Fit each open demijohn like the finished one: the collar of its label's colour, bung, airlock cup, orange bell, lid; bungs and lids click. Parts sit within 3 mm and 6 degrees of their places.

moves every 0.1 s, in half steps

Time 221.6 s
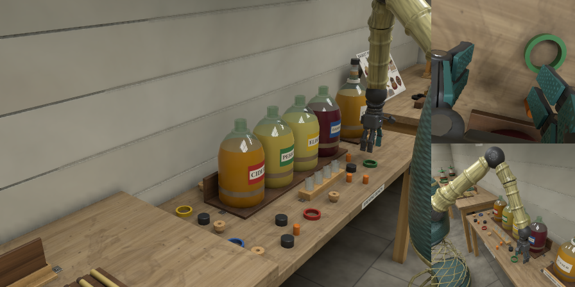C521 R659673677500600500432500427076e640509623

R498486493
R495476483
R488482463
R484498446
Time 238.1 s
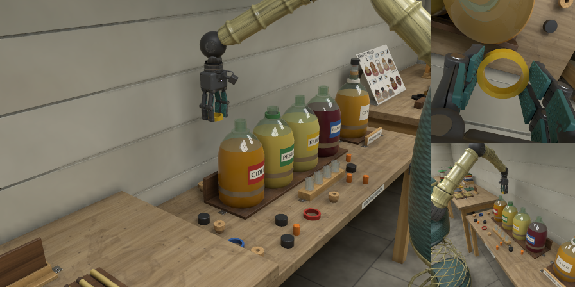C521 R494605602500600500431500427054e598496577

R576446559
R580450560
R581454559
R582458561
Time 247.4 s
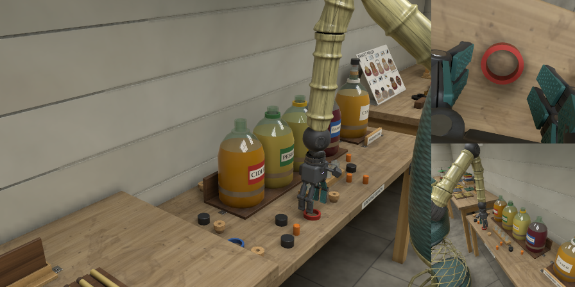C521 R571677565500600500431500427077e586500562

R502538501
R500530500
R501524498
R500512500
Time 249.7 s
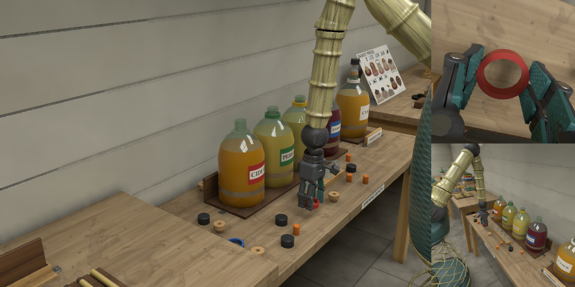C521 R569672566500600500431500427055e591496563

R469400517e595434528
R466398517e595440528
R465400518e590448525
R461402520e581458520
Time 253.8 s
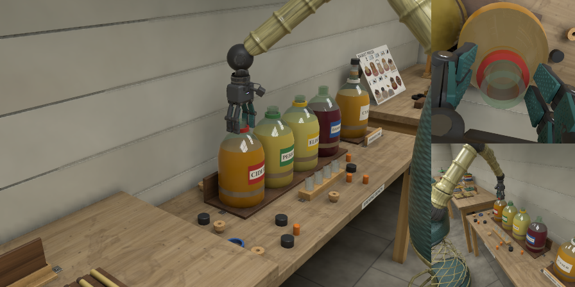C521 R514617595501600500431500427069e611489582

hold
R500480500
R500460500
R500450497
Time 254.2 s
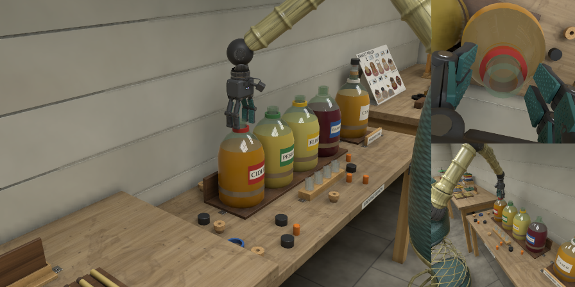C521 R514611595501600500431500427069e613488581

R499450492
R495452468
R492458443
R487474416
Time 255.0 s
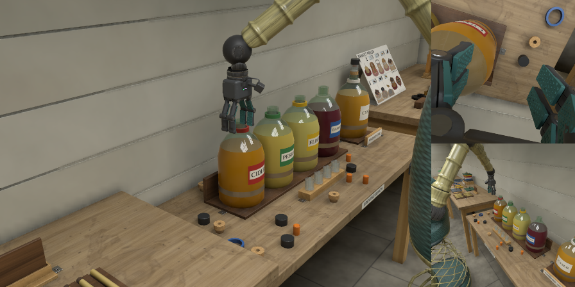C521 R509608566500600500431501427076e610482565

R489566417
R489574423
R489580430
R491584437
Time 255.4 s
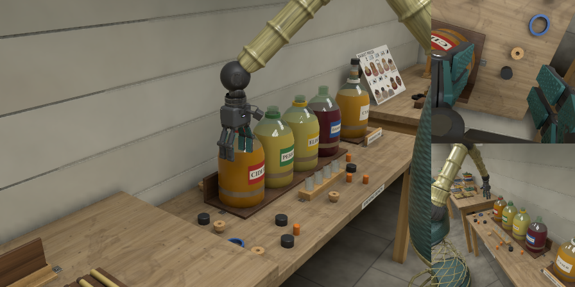C521 R507624550501600500431501427076e599487555

R491586440e445536472
R492588443
R492590445
R492594448e445550472
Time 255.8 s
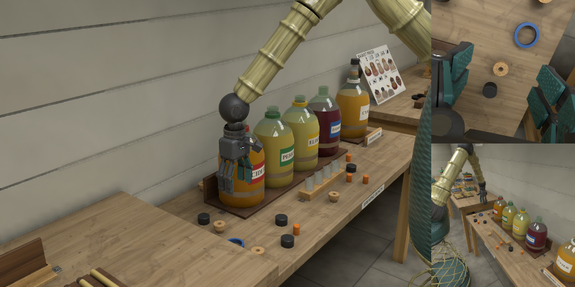C521 R505644538501600500431501427076e586495548

R493592451e447558499
R495592455e449566523
R495592461e450570532
R496584466e455568531
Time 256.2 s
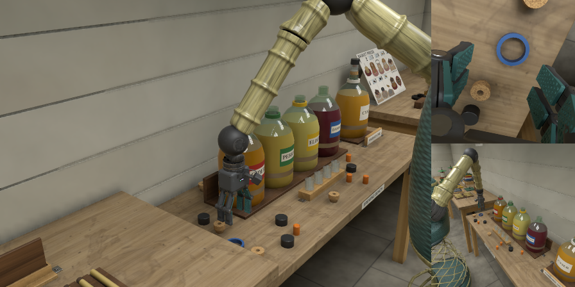C521 R504665528501600500431501427076e575510551

R495572471e463562527
R496552482e474548523
R500532490e486528512
R501514496e493512502
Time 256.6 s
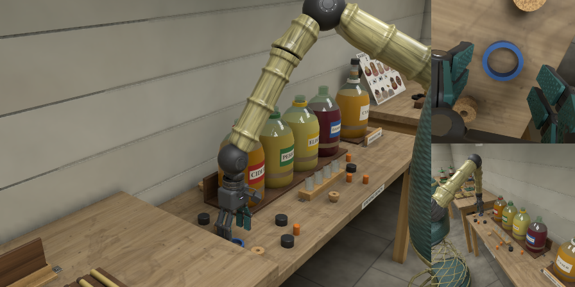C521 R503675524500600500431500427076e568520555

Re498502499
hold
hold
R500514503
R500530503e489524511
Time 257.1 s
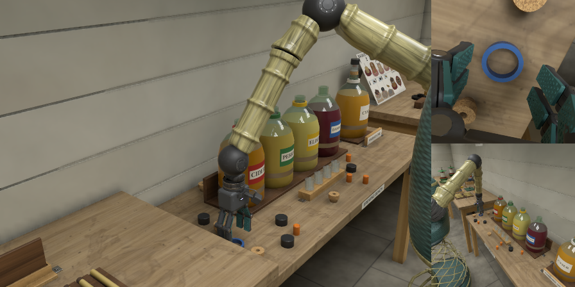C521 R503676525500600500431500427076e568521555

R500536500e487534523
R500534500
R500528500
R500520500
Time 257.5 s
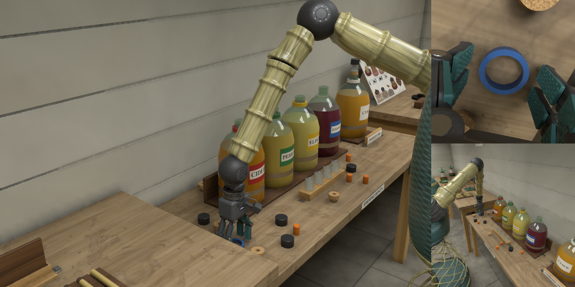C521 R503683525500600500431500427076e565528557

R500510500
hold
R500500500
R501500498500500500472
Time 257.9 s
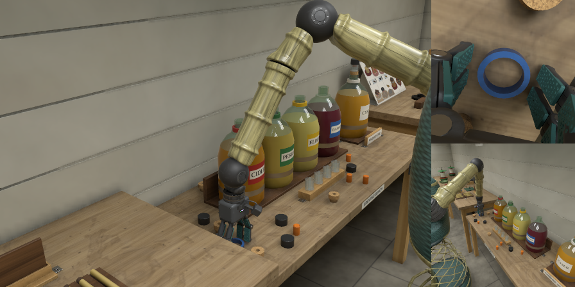C521 R503685525500600500431500427076e564528557

hold
hold
hold
hold
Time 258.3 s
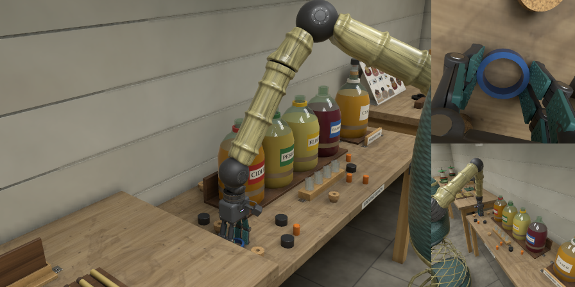C521 R503685525500600500431500427055e564528557

hold
R500500500500500500492
hold
hold
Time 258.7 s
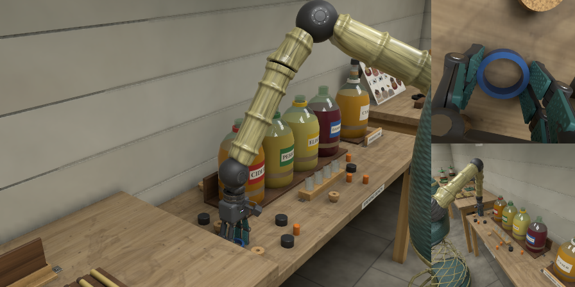C521 R503685525500600500431500427055e564528557

hold
hold
R502484501
R505468504
R518454516
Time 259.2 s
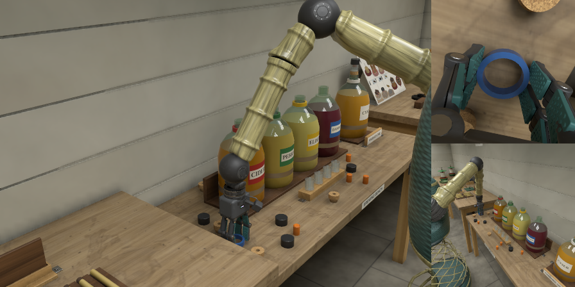C521 R504680526500600500431500427055e566526557

R535450530e538454532
R549440544e551442545
R561434555e563436549
R563432562e569436551
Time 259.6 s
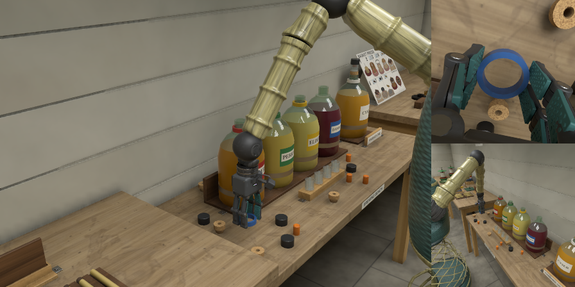C521 R515667536499600500432500427054e577513565

R565436563e572440554
R564438568e575444554
R564440571e579450554
R563442572e584456555
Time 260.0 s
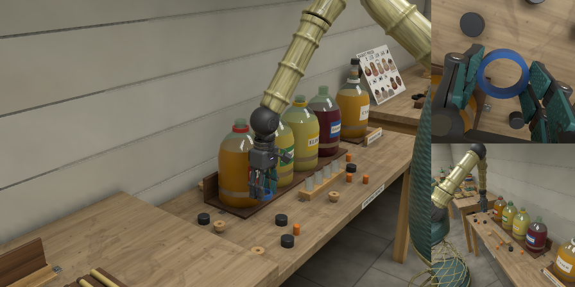C521 R529654550500600500431500427054e593500577

R562444574e586460555
R563444575e591462553
R562446577e593468553
R559448577e595474551
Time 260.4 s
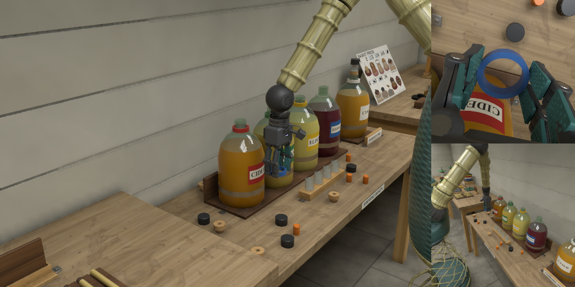C521 R543642567500600500432500427054e614492589

R560448580e597476551
R558450581e600482548
R559452584e602486545
R557454586e602492542
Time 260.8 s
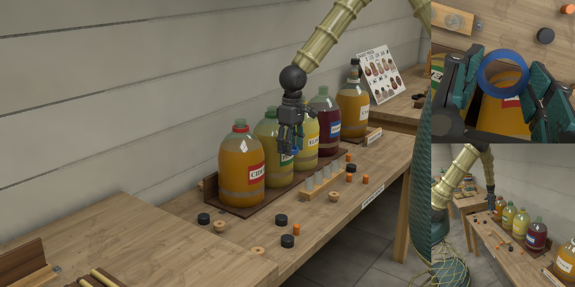C521 R556631584500600499432499427054e636488599

R557454586e602494539
R556456587e600498535
R553458588e596502530
R554458590e595508528
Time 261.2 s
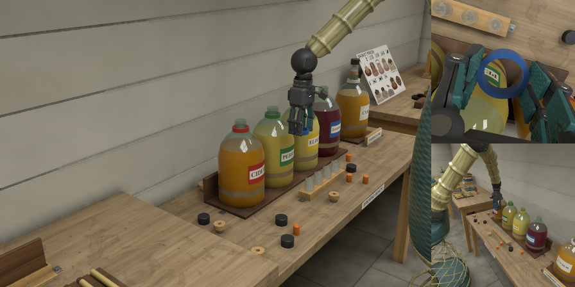C521 R568621603500600499432499427054e659488608

R554458590e591510526
R552460592e587514522
R551462593e582516519
R552464596e576518516
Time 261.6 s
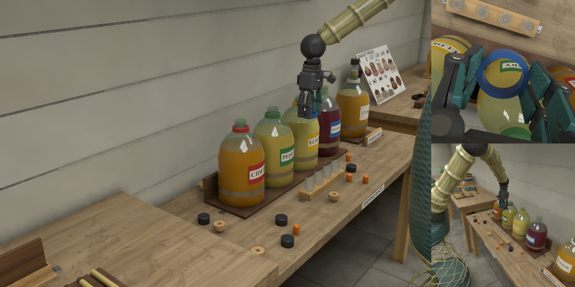C521 R579613623500600499432499427054e679491614

R550466598e570520517
R549468597e565522515
R548470598e556522513
R545470601e550524514
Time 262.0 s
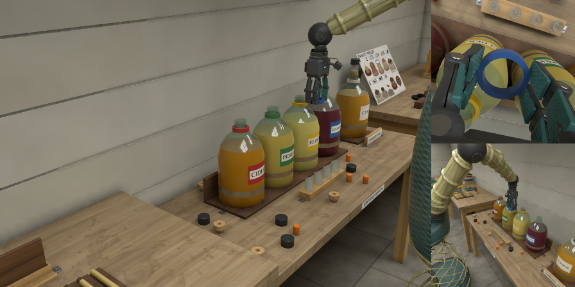C521 R590606643500600499432499427054e694496617

R545472601e543524513
R544474603e536524513
R542476602e530524513
R543478605e523524516
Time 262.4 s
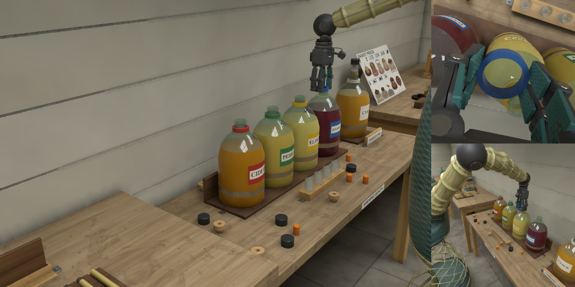C521 R599601665500600499432499427054e703503621

R540480605503500500500e515524517
R537484605e508526519
R535488604e501526521
R530492595e494524521
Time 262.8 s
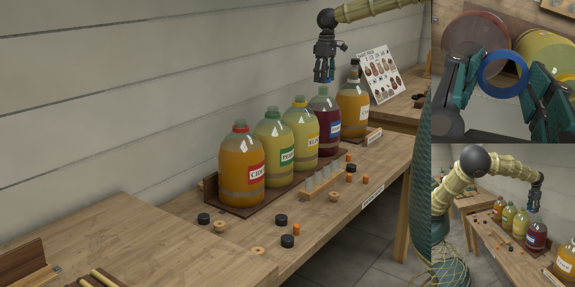C521 R607598688500600499432499427054e706509625

R526496581e491522518
R517502559e489516514
R509504537e490510510
R504502518e493504505
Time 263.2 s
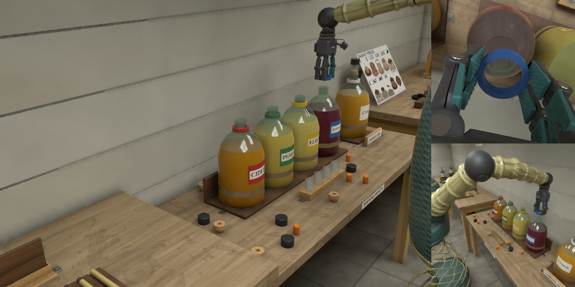C521 R611599699500600499432499427054e704513629

Re497500500
hold
hold
hold
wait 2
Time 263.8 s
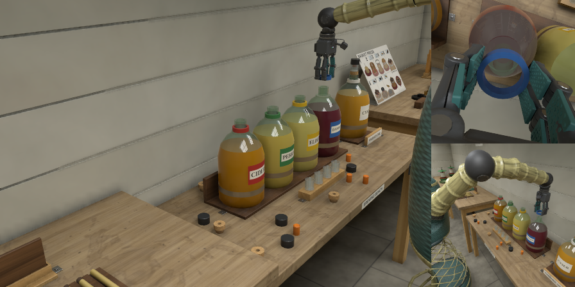C521 R611599699500600500432500427054e704513629

R498498496
hold
hold
hold
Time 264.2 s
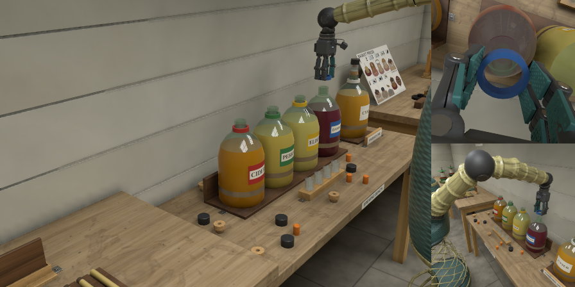C521 R611599699500600500432500427054e704513628

R497518500
R497536500
R499540502
R500530500e500512510
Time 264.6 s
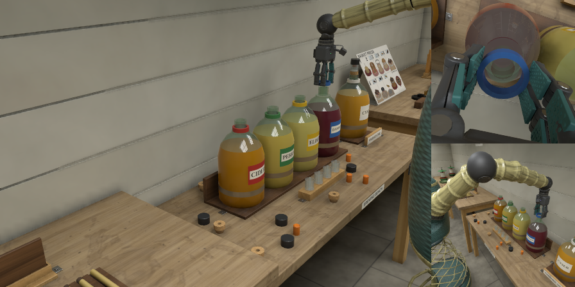C521 R610606700500600500432500427054e703514630

R500520497e501512508
R498514499e501508506
R498508499
hold
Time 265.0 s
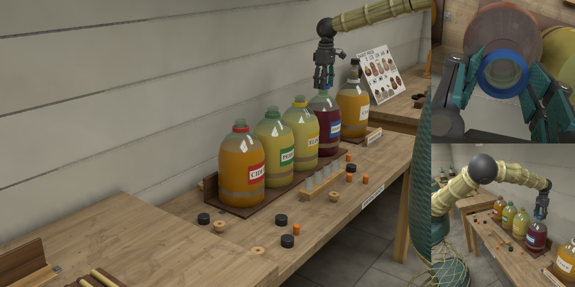C521 R610609699500600500432500427054e703516631

hold
hold
R498516499
R498532499
R501538498
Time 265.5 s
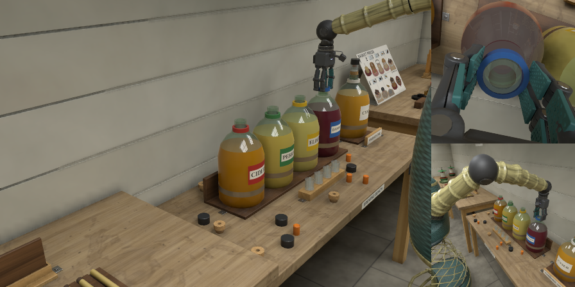C521 R610612699500600500432500427054e702517632

R501530498500500500514
R500516497
hold
hold
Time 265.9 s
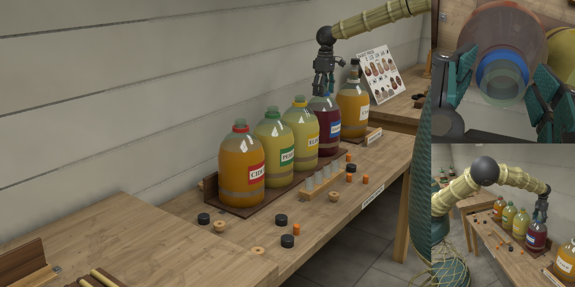C521 R610616699500600500432500427069e702518633

hold
hold
R498476499e505498497
R500452497e507488491
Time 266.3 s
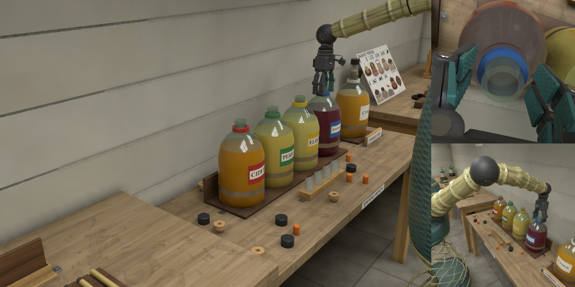C521 R610613699500600500432500427069e702518632

R499434489e510478485
R497428475e512472479
R492442443e518468471
R488466412501500498485e522466469
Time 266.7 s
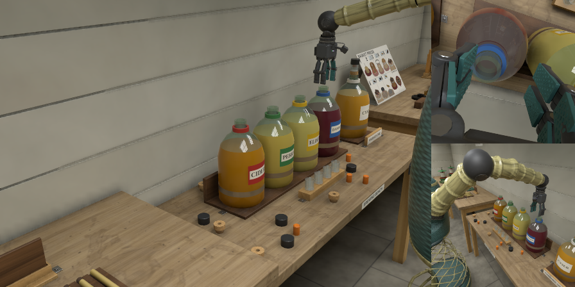C521 R609601691500600500432500427069e705512628

R484490394e521468470
R484510388e518474474
R487528390497500500500
R487538393
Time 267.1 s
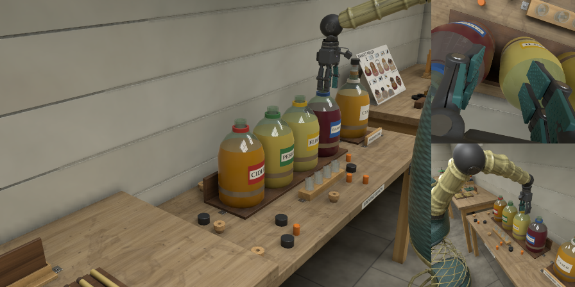C521 R606604667500600501432501427054e709506621

R486544395e497484488
R485550396e491488493
R485558399e481488495
R487562403e474488497
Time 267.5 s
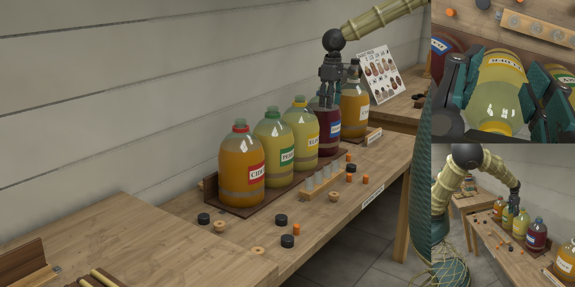C521 R603615645500600501432501427054e707502619

R487564406e464488500
R487566406e455488503
R486570408e444490504
R486574410e434490504
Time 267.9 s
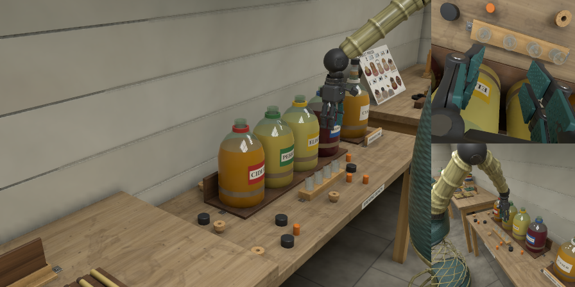C521 R601630625500600501432501427054e697498619

R488576415e424492504
R489578417e411494504
R489582417e395496501
R489582420e383498497
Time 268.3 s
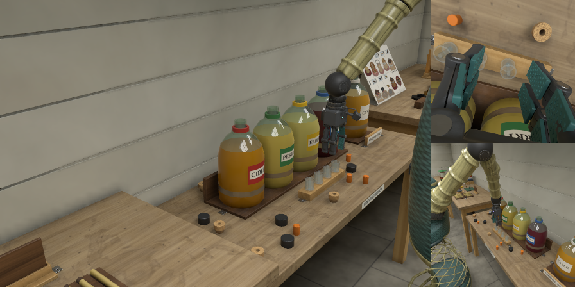C521 R598647608501600500432501427054e676496619

R489584423e368504490
R488584427e356508483
R491580434e356514476
R492572445e369520473
